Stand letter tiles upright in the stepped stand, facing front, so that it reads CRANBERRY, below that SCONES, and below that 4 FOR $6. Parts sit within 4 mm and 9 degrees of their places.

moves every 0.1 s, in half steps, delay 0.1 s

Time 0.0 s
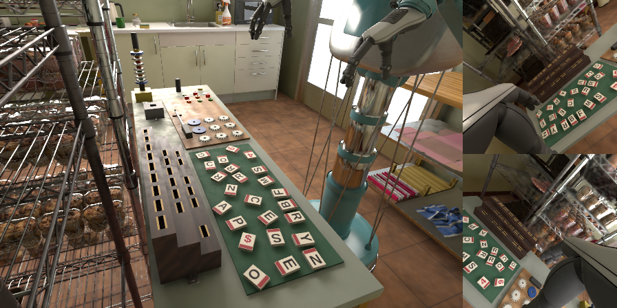C532 R533525460500600500408500462096t515488623i521606624m504606625e534485539 L577537391500600500592500538096t515512623i521394624m504394625e657531388

hold
B503502499
B511507498
B523513497
B534519495
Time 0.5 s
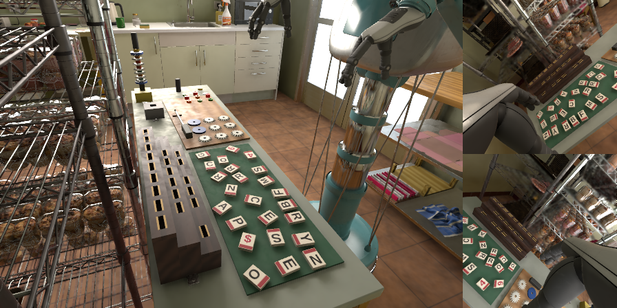C532 R530525457500600500407499462096t515488623i521606624m504606625e531485535 L574536387500600500593500538096t515512623i521394624m504394625e653531383

B542524493
B548528492
B552530492
B554530492
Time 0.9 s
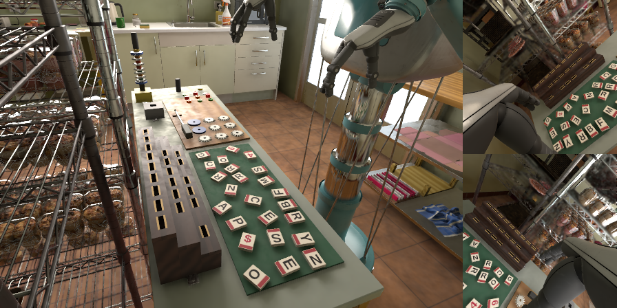C532 R515525440500600500407500464096t515488623i521606624m504606625e518485519 L557536369500600500593500536096t515512623i521394624m504394625e636531364

B553530492
B549528492
B543524493
B534520494
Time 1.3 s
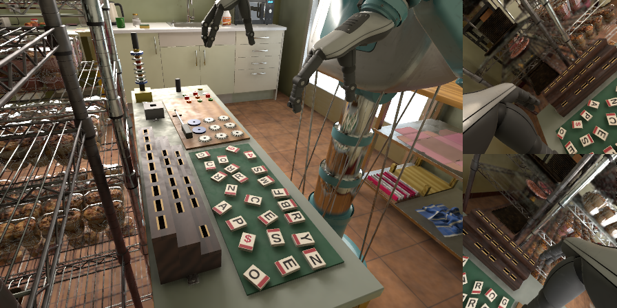C532 R496526421500600500406500467096t515488623i521606624m504606625e503485502 L536537349500600500594500533096t515512623i521394624m504394625e618531344

B525514496
B514508497
hold
hold
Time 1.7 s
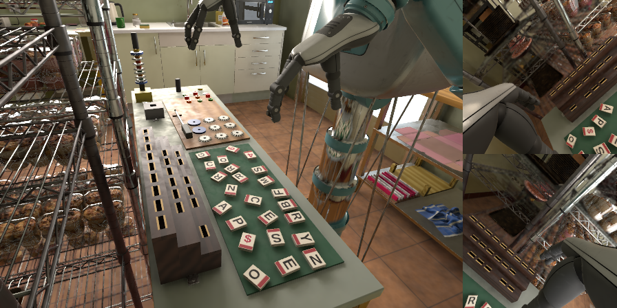C532 R492526417500600500405500467096t515488623i521606624m504606625e498485496 L532537345500600500595500533096t515512623i521394624m504394625e612531338

hold
hold
hold
hold
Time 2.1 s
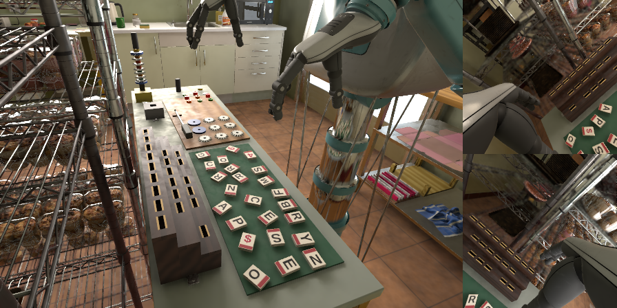C532 R493525417500600500405500467096t515488623i521606624m504606625e499485497 L532537346500600500595500533096t515512623i521394624m504394625e612531338

hold
hold
R500506500e503514499 L500506500
R498516499e508540497 L498516499e499516502
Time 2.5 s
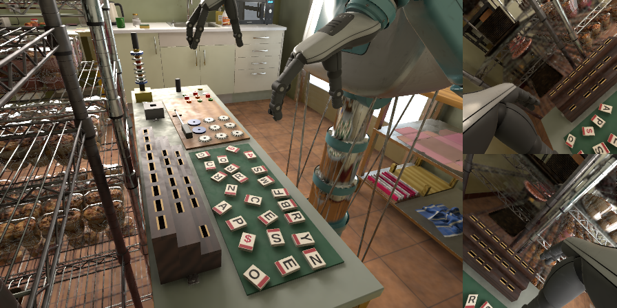C532 R493526417500600500405500467096t515488623i521606624m504606625e499486497 L532537346500600500595500533096t515512623i521394624m504394625e612531338

R500528500e511560497 L500528500e499528502
R500538500e511572497 L500538500e498538504
R500548500e512578495 L498550499e502544505
R500554500e511578497 L498558499501500498500e504546505
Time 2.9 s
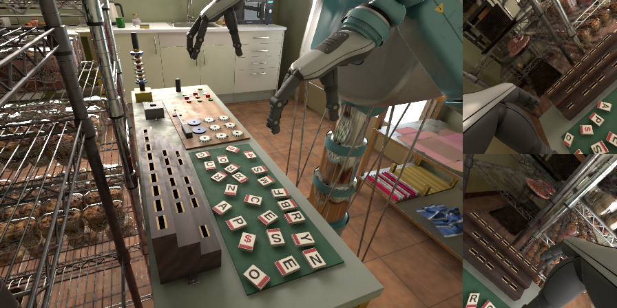C532 R493534417500600500405500467096t515488623i521606624m504606625e501501496 L532545346500600500595500533096t515512623i521394624m504394625e612539339

R500552500e509572496 L498556499e503544504
R500546500e507566495 L498550499501500498500e500544500
R500542500e505562496 L498548499e498542499
R500542500e503560495 L498548499501500498500e498544499
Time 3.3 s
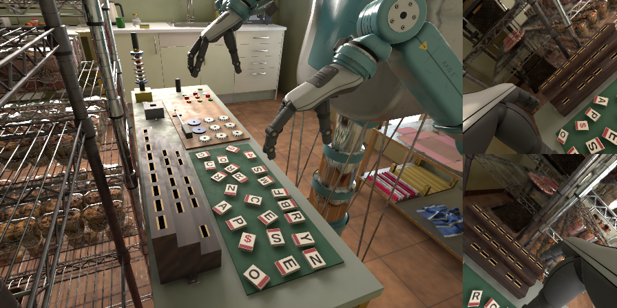C532 R493546417500600500405500467096t515488623i521606624m504606625e503516495 L532558345502600501595498533096t515512623i521394624m504394625e613548339

R500542500e504560493 L500548500e497544501
R500542500e504562493 L499548502501500498500e496544500
R500542500e504560493 L499548502501500498500e496544498
R500544500e504562493 L498550499499500497500e496544498
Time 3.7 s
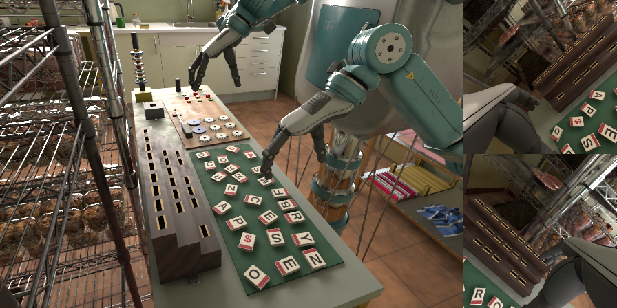C532 R493554417500600500405500467096t515488623i521606624m504606625e504529494 L532567346503600501594497533096t515512623i521394624m504394625e612558339

R500544500e506564492 L498552499500500496500e498544499
R500542500e506562492 L498550499e497542501
R500540500e505558491 L498544499501500498500e498542499
R500540500e506560489 L498546499501500498500e498542499
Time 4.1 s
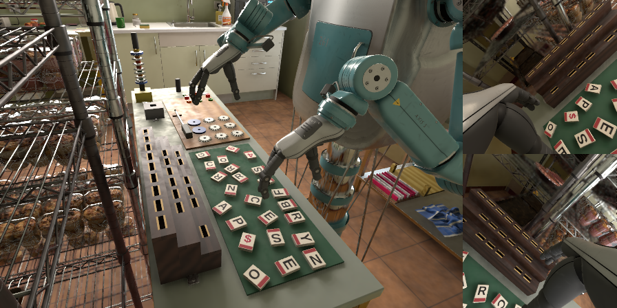C532 R493564417500600500405500467096t515488623i521606624m504606625e505542493 L531579345505600502594494533096t515512623i521394624m504394625e612567339

R500536500e506564488 L498544499501500498500e495542497
R500526500e505560482 L500534500501500498500e488542496
R501514498e508544484 L500518500501500498500e490526497
Re510522489
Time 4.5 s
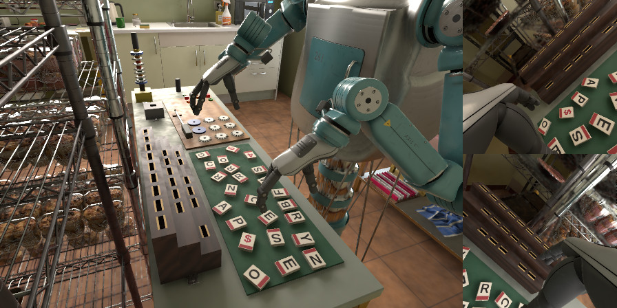C532 R493568417500600500405500467096t515488623i521606624m504606625e506554489 L531585345507600502594493533096t515512623i521394624m504394625e610575338

hold
R501502503
hold
hold
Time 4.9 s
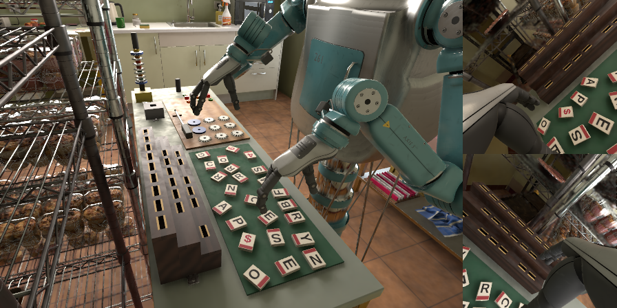C532 R493568417500600500405500467096t515488623i521606624m504606625e507555489 L531585345507600502594493533096t515512623i521394624m504394625e610575339

R501502498501490498500t500505501i500495501m500494500 L500504500498502499500t500495501i500505501m500506500
R502502501501480498500t500511501i500489501m500489500 L497508501496502498500t500489501i500511501m500511500
R503502504499472497500t500511501i500488501m500488500 L495516502497502496500t500489501i500512501m500512500
R507504504498464495500t500512500i500488500m500488500 L495522502497504496500t500488500i500512500m500512500
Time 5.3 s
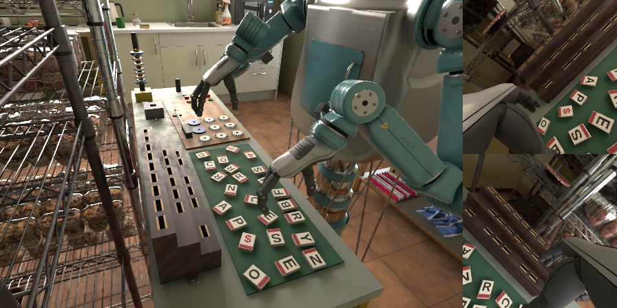C532 R493568418501600500410501456083t515498624i521595626m504597625e507554493 L531587346508600501595492531083t515502624i521405626m504404625e610575338

R511508506500462496500t500512500i500489500m500488500 L496526503496504498500t500488500i500511500m500512500
R512508508500462496500t500512500i500489500m500488500 L497528501t500488500i500511500m500512500
R516512508498460495500t500513500i500489500m500488500 L497528501497504501500t500487500i500511500m500512500
R518514509497460496500t500511500i500489500m500488500 L497526501t500489500i500511500m500512500
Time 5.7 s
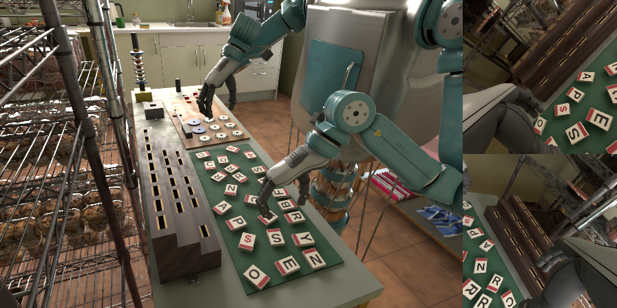C532 R496570419505600501427504432055t515512624i521581626m504582625e508552502 L530592346509600498595492529055t515488624i521418626m504418625e612574339

R521516511497462496500t500501500i500499500m500499500 L498526504499504502500t500499500i500501500m500501500
R524520510497462496500t500503500i500498500m500499500 L498526504501504503500t500497500i500502500m500501500
R528524507497462496500i500497500m500497500 L499526502501506503500i500503500m500503500
R530528507497462496500t500504500 L499526502t500496500
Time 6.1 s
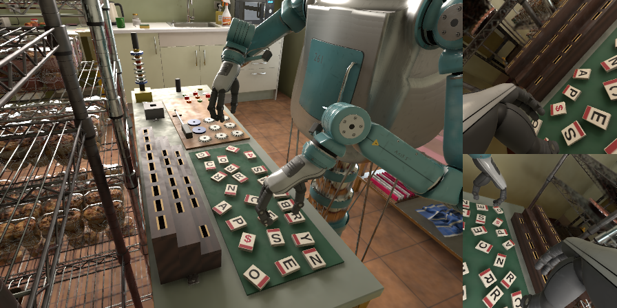C532 R501574421506600501449504414045t515517624i521576626m504577625e511550510 L530598346508600498596493526045t515483625i521424626m504423625e616574339

R533532506499462497500t500501500i500498500m500499500 L499526502501504503500t500499500i500502500m500501500
R536536505498462499500t500505499i500497499m500499499 L501524503501506503500t500495499i500503499m500501499
R538542500496462498500t500501500i500499500m500499500 L502524501501506503500t500499500i500501500m500501500
R541548494496462500500t500503500i500497500m500498500 L502522501501504503500t500497500i500503500m500502500
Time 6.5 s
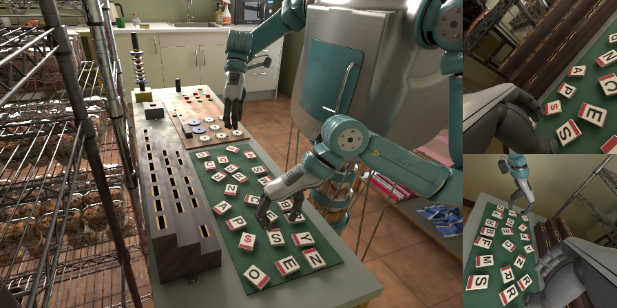C532 R510583421508600501479502402038t515520624i521573625m504574625e514550515 L530604347506600498597495522038t515480624i521427625m504426625e619573339

R543554491496462500500t500499500i500501500m500499500 L502522501500504504500t500501500i500499500m500501500
R545560487496462503500 L502520501500506504500
R544566484496462503500t500499500 L502518501502506505500t500501500
R543568482495460504500 L502518501502506505500
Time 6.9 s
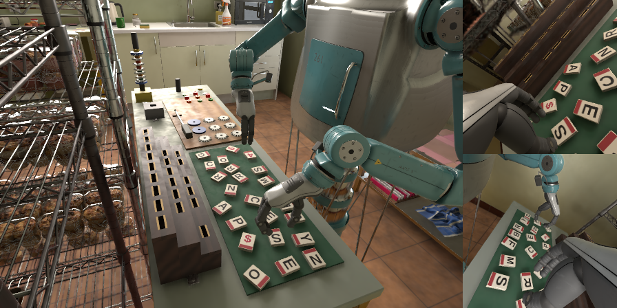C532 R518595419506600500504500400038t515520624i521573625m504573625e517554514 L530608347503600499598498518038t515480624i521427625m504427625e623572339

R538570483497462505500 L500516500502506505500m500499500
R530566486497464505500 L500514500503506504500
R518554491497468505500 L500510500501506503500
R509538496497476505500 L502508501501504503500
